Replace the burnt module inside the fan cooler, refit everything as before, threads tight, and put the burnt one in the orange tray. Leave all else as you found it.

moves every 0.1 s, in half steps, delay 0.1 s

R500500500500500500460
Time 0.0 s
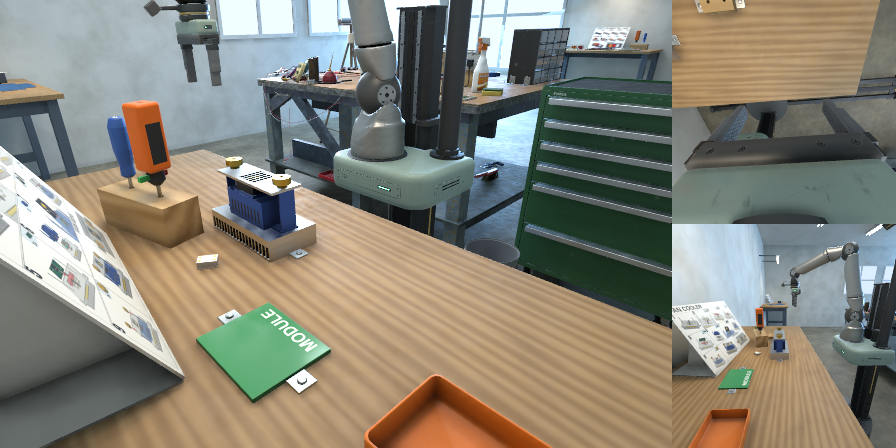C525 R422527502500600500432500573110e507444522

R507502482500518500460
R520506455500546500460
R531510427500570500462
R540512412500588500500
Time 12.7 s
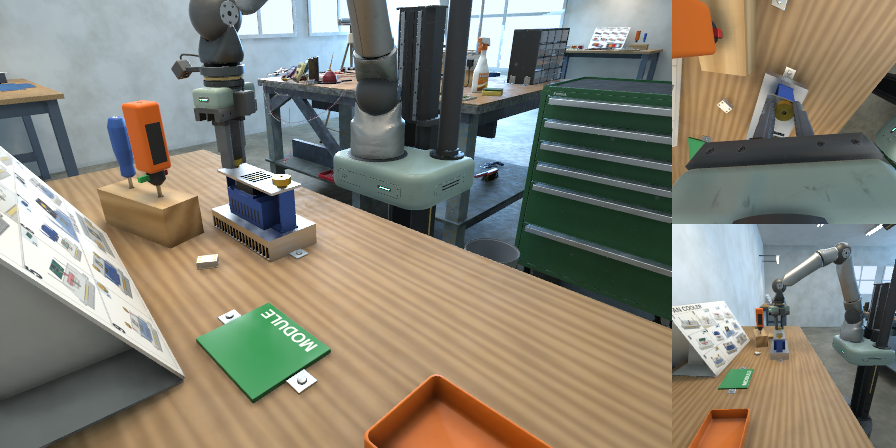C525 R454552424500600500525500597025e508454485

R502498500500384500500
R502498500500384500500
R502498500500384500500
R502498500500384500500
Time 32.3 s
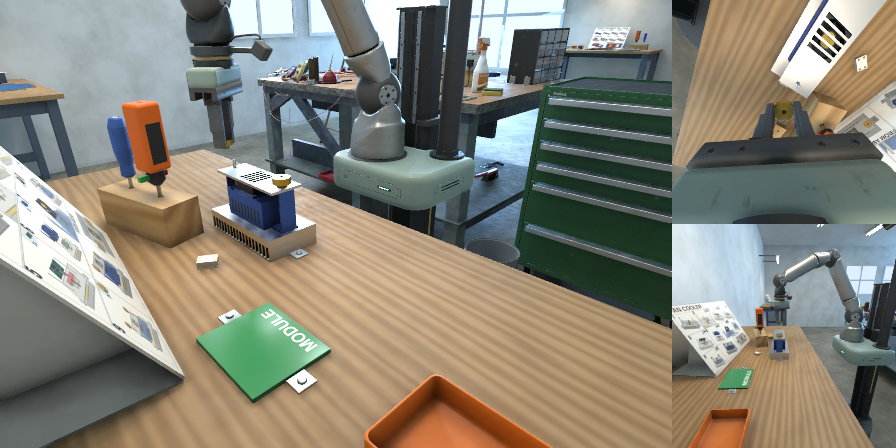C525 R448546431499600500474500404026e487452505

R485520519500606498500
R485520519500608500500
R487522519502608500500
R487522519500606500500
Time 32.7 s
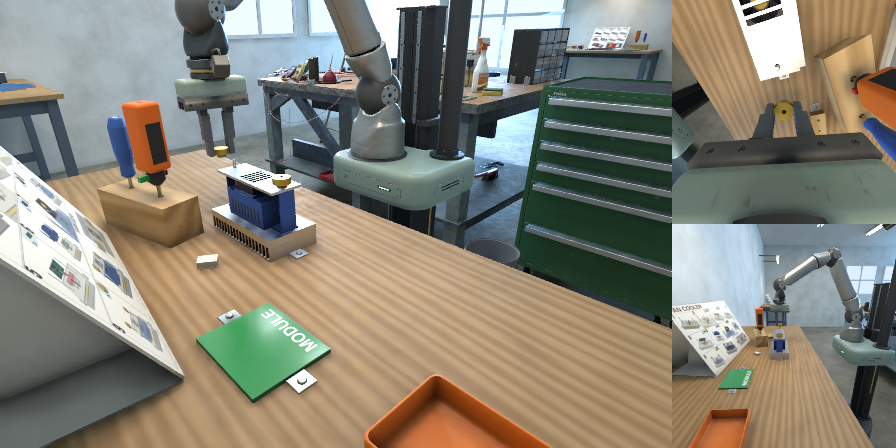C525 R445551435500600500411500454026e489452504

R485524517500606500500
R487526517500600500500
R489536516500586500500
R491546512500568500500
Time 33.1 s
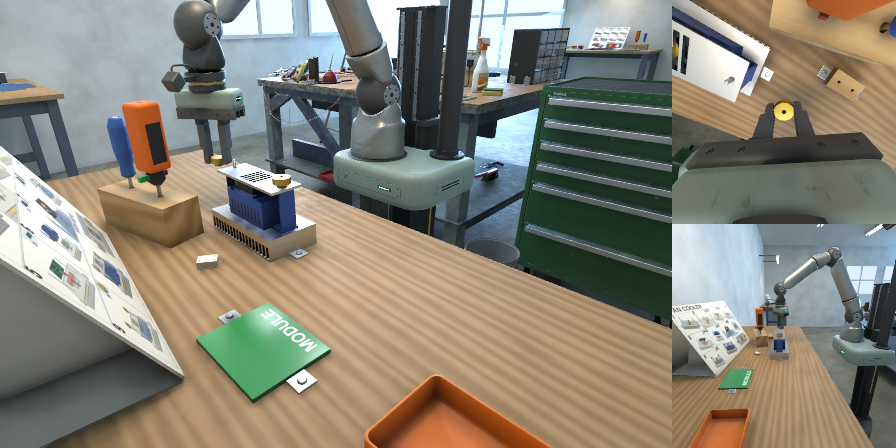C525 R442557440500600500405500532026e490452501

R494554508500548500500
R496558506500532500500
R498558504500520500500
R498558502500510500500
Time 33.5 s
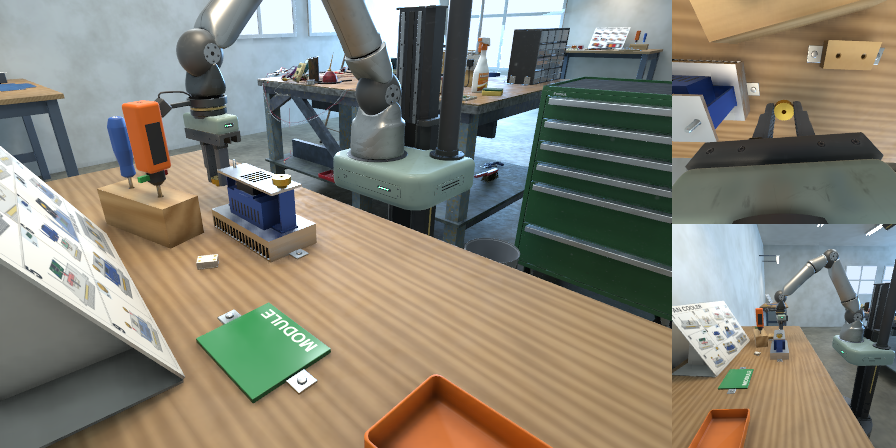C525 R441568442500600500425500567026e487455497

R498546500500504502500
R500532500
R502516500500500500500
hold
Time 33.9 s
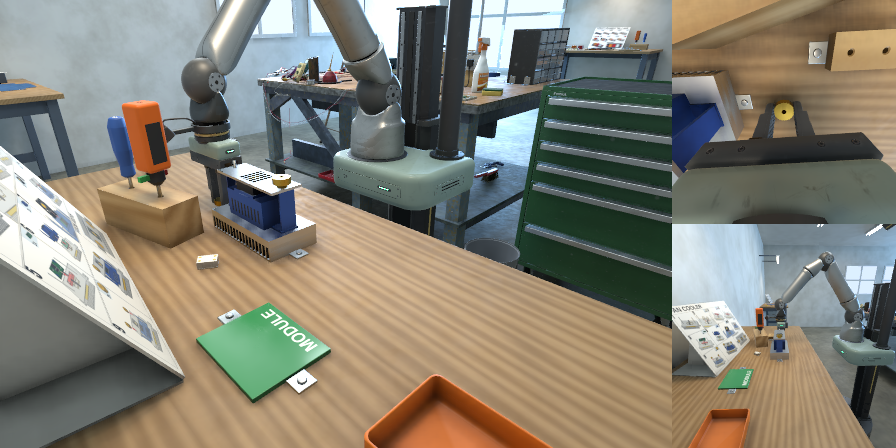C525 R440579442500600500429500570026e483459492

hold
R500500500500500500510
hold
hold
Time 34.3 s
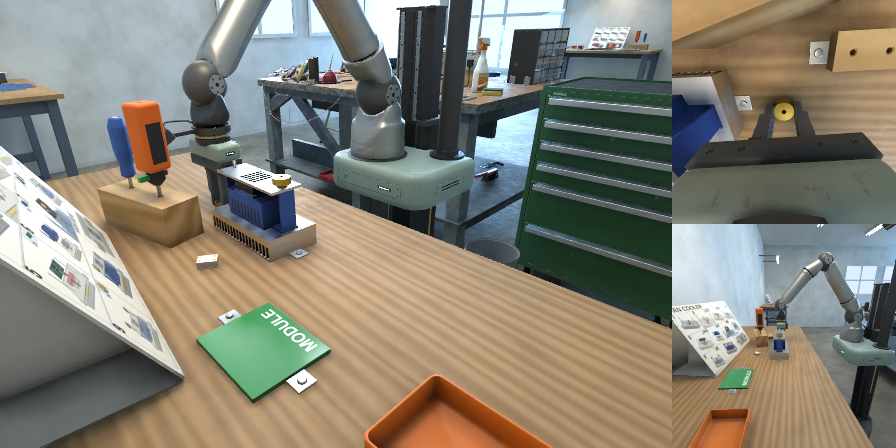C525 R440579442500600500429500571036e483459493

hold
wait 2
R500470500
R500438500
R504416498500506500500
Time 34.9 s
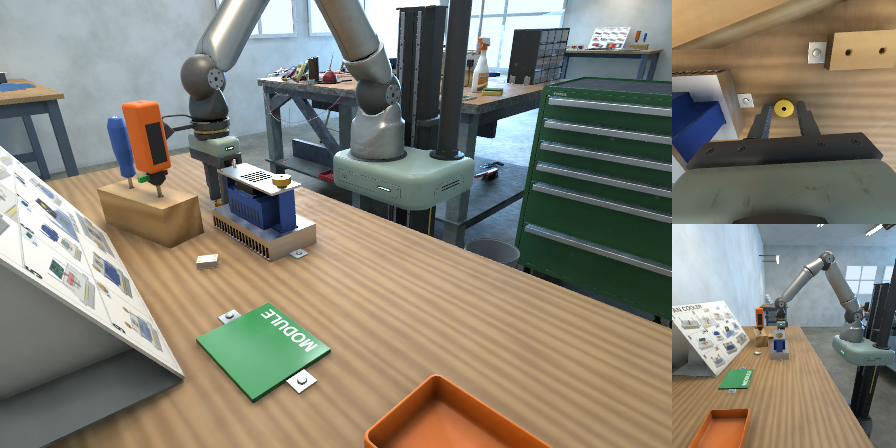C525 R440574442500600500429500571036e485458494

R506406492500516500500
R513408485500530500500
R519420477500542500500
R525438469500556498500
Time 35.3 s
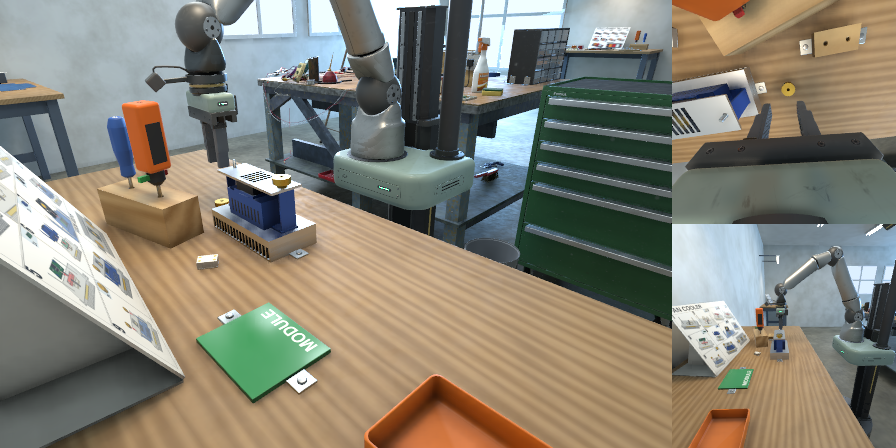C525 R443555440499600500442500582036e493452499

R532452463500570498500
R538468456500586500500
R544480448500598500500
R547486444500604500500
